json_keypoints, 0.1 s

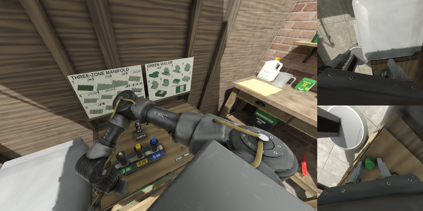R 342 3 35, 0 -1 -100, 83 56 -1, 41. L 441 355 346, 0 0 -100, 80 -60 0, 110. Base. Camera 115 -55 693, 58 -51 -64, -66 -75 0
{"right": {"points": [342.3, 4.0, 154.7, 316.7, -13.9, 34.9, 367.1, 20.4, 34.5]}, "left": {"points": [440.5, 354.9, 465.7, 492.7, 315.5, 345.9, 388.9, 393.7, 345.5]}, "base": [0.0, 0.0, 0.000]}

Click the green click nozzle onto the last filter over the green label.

{"right": {"points": [340.9, 4.1, 152.0, 315.5, -13.6, 32.1, 365.9, 20.7, 31.9]}, "left": {"points": [440.3, 354.6, 465.9, 492.5, 315.2, 346.1, 388.6, 393.4, 345.7]}}
